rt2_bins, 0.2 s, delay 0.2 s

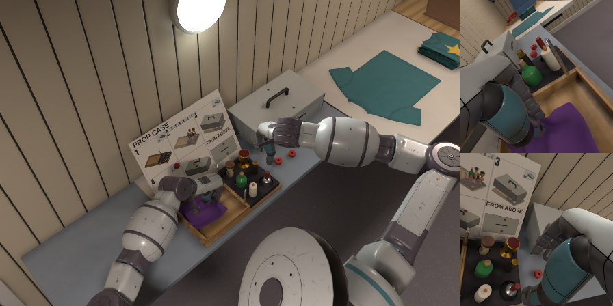R 630 -501 1038, 0 0 -100, 87 -50 0, 60, tips 22 18 153, 30 98 154, 6 98 154. L 705 -326 847, 0 -21 -98, 0 98 -21, 0, tips 19 -38 153, 26 -59 153, 5 -59 153. Base. Camera -5 272 2230, 46 -44 -77, -68 -73 0

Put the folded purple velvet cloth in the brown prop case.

0 128 128 128 128 128 128 127 128 128 128 128 128 128 128 128 128 128 124 128 128 128 128 254 127 134 131 129 121 131 128 121 130 128 128 128
